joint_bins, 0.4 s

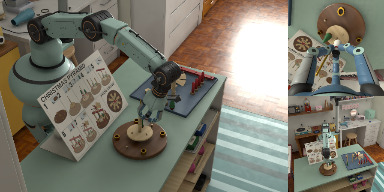R joints 15 59 44 1 91 67, 572 -153 148, -33 8 -94, 13 -98 -13, 14, tips 0 -13 146, 13 7 146, -14 8 147. Torso joints 299. Base. Camera 1080 -1228 1114, -36 73 -59, 90 44 0

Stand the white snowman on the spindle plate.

128 135 129 128 120 128 0 128 128 128 128 128 128 128 127 127 128 128 128 128
